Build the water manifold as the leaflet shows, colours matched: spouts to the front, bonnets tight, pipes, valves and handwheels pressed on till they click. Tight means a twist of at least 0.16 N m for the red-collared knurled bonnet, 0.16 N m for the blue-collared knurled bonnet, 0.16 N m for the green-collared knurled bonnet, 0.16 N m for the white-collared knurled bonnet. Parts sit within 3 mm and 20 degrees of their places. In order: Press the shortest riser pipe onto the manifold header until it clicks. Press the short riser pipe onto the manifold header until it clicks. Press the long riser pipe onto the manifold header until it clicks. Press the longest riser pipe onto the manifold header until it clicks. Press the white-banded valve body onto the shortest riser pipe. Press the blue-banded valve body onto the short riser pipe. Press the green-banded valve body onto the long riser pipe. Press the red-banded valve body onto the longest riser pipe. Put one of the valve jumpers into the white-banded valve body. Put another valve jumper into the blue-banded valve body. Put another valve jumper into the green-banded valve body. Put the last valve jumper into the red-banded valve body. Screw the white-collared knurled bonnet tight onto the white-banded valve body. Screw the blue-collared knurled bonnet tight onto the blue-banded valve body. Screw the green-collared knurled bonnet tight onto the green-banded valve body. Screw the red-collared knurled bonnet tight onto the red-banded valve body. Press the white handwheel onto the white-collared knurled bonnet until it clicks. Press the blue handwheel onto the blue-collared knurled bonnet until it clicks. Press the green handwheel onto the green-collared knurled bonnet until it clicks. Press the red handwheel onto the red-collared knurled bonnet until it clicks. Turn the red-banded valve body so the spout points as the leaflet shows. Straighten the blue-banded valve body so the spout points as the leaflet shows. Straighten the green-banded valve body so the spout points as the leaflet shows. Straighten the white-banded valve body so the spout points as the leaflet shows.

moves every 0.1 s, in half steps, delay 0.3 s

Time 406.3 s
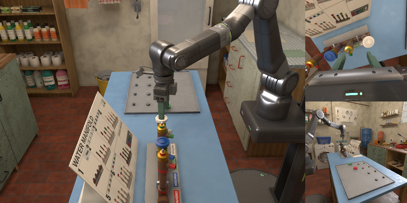C531 R507637457500600499529501596066e589546487

R509536603502524501500
R508542601502524501500
R509548599500524500500
R510552597500524500500
R510554597502524501500
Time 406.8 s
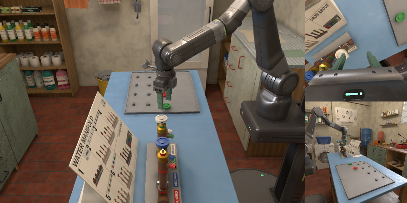C531 R510646485500600500549500587066e590543498

R511554595502524501500
R511554595500526500500
R509552594500526500500
R508552596502524501500
R509554594502524501500
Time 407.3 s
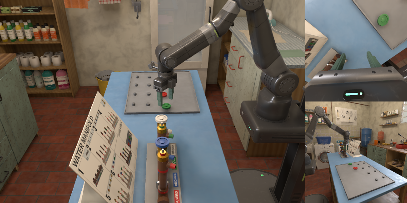C531 R512660511500600500568500574066e585544507

R511554595500524500500
R509554594500524500500
R508552590502522501500
R506542563502516501500
R505526535502510501500
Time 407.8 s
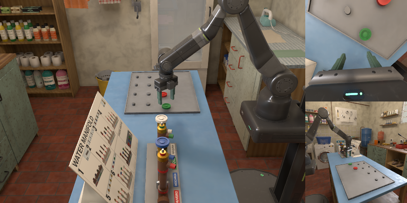C531 R514674534500600499582500558066e576550519

R504512512
hold
hold
hold
hold
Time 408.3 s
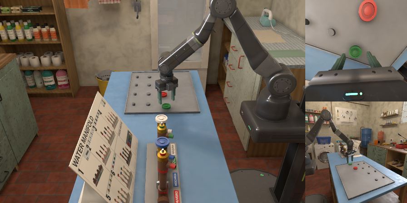C531 R515685552500600500590500544066e570555527

hold
R502498496
hold
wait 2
R499518497
R497538497
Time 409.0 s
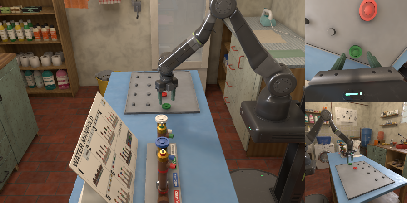C531 R515685551500600500590500545066e570555527

R499542497
R501530498
R503516499
hold
hold
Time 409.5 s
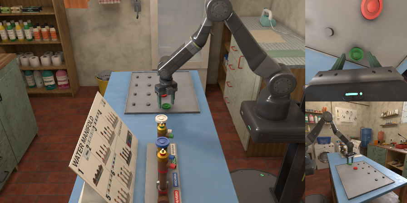C531 R514691551500600500590500545066e565559527

R503498499500502500460
R503498499500502500460
R502498501500500500460
hold
R501498498500500500460
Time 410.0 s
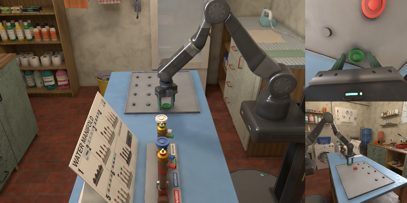C531 R514693551500600500590500544066e564560527

R501500498500500500490
R503500499499500502490
R502498501499500502490
R502498501500500500500
hold
